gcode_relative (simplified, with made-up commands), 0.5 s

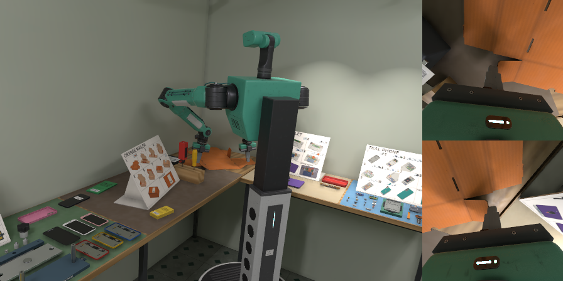R 496 -221 51, -2 -15 -99, -12 -98 15, 0. L 543 131 50, 2 15 -99, -12 -98 -15, 0. Base. Camera -1492 965 801, 88 -40 -26, -39 -92 7

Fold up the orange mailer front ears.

T1 G91 G1 X-1.0 Y-22.1 Z-6.9 A7.5 B-0.8 C0.0 S0.0
T2 G91 G1 X2.0 Y21.8 Z-8.6 A-14.2 B1.7 C0.1 S5.0
